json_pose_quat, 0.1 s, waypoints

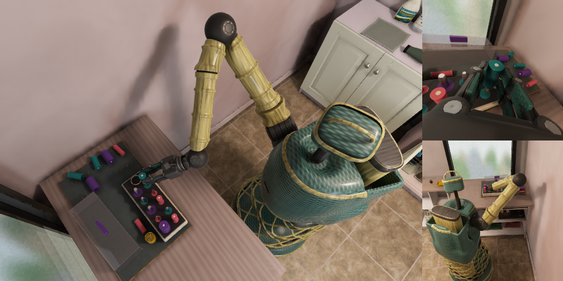R 695 -139 158, 91 -4 -42, -5 -100 -1, 29. Base. Camera 571 294 1212, -14 -45 -88, -97 25 3
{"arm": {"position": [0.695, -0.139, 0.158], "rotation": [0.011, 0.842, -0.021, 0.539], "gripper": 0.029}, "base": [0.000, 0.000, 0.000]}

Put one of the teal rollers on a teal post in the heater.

{"arm": {"position": [0.694, -0.140, 0.136], "rotation": [0.012, 0.845, -0.026, 0.534], "gripper": 0.021}}
